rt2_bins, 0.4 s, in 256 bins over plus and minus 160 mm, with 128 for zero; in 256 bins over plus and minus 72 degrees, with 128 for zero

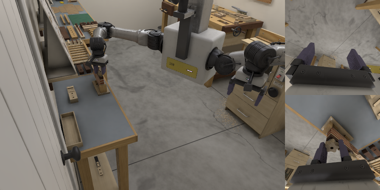R 391 -377 149, 0 1 -100, 46 -89 -1, 35. L 322 410 316, 0 0 -100, 0 -100 0, 94. Base. Camera 1080 531 784, -62 -52 -59, -65 76 2

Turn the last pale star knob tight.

0 127 128 128 128 128 42 186 128 128 128 128 128 128 0 128 128 128
